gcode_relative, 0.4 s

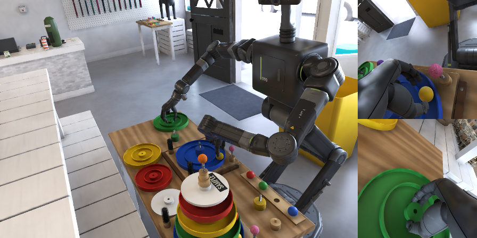R 378 -542 24, -1 0 -100, 99 -16 -1, 34, tips 15 19 124, 24 68 126, 6 69 126, -10 40 66, -21 39 60. L 336 -35 77, 0 1 -100, 72 69 0, 42, tips 15 -18 124, 24 -75 125, 6 -75 125, -10 -40 66, -21 -39 59. Base. Camera 890 879 845, -33 -81 -48, -90 42 -10

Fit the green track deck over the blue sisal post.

T1 G91 G1 X0.0 Y0.0 Z0.0 A0.0 B0.0 C0.0 S17.1
T1 M100 (thumb) 0.5 13.5 -2.6
T1 M100 (index) -1.2 -7.4 -2.6
T1 M100 (middle) 0.0 -4.4 -2.6
T1 M100 (ring) 0.0 0.3 -1.8
T1 M100 (little) -0.3 0.1 -2.0
T2 G91 G1 X0.0 Y0.0 Z0.0 A0.0 B0.0 C0.0 S42.0
